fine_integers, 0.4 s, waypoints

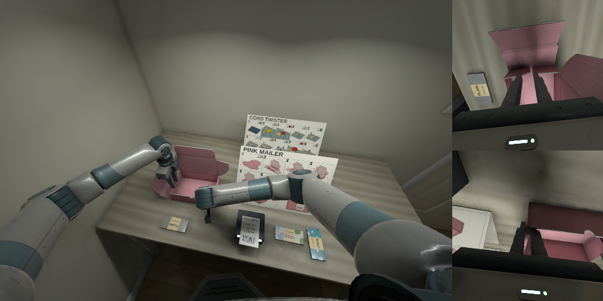R 539 11 38, 49 -12 -86, 24 97 0, 12. L 607 217 74, -2 0 -100, 97 -23 -2, 27. Base. Camera 128 -8 807, 68 -6 -73, -9 -100 0
53946,1095,3842,3191,25941,-824,1182,60694,21694,7449,-24528,-19326,253,2728,0,0,0

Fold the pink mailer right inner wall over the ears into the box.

54195,1351,3590,3039,26011,-784,744,59538,21520,9801,-23663,-20781,17,2593,35,-11,-6
